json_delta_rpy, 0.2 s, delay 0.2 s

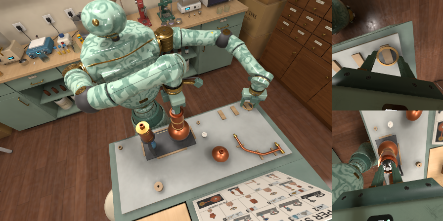R 464 80 303, 0 0 -100, 98 -21 0, 22. L 508 523 34, 1 0 -100, 66 75 1, 59. Base. Camera 779 -60 804, -54 16 -83, 47 88 -13

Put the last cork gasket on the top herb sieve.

{"right": {"position": {"x": 0.3, "y": -3.5, "z": 15.2}}, "left": {"position": {"x": -0.3, "y": -2.2, "z": 11.9}, "grip": 0.52}}
